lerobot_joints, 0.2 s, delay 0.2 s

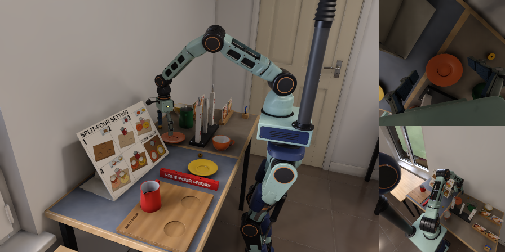R joints -19 55 -24 85 27 46 -60, 596 28 74, 0 -1 -100, 71 -70 1, 138. Torso joints 438. Base. Camera 38 1292 734, 29 -86 -42, -95 -32 1
{"j1.pos": -19.0, "j2.pos": 54.7, "j3.pos": -24.1, "j4.pos": 85.2, "j5.pos": 26.6, "j6.pos": 46.0, "j7.pos": -59.9, "grip.pos": 100, "t1.pos": 437.8, "forward.pos": 0.0, "left.pos": 0.0, "turn_left.pos": 0.0}

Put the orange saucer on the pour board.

{"j1.pos": -18.7, "j2.pos": 58.6, "j3.pos": -23.3, "j4.pos": 86.2, "j5.pos": 29.6, "j6.pos": 41.6, "j7.pos": -62.2, "grip.pos": 100, "t1.pos": 438.0, "forward.pos": 0.0, "left.pos": 0.0, "turn_left.pos": 0.0}
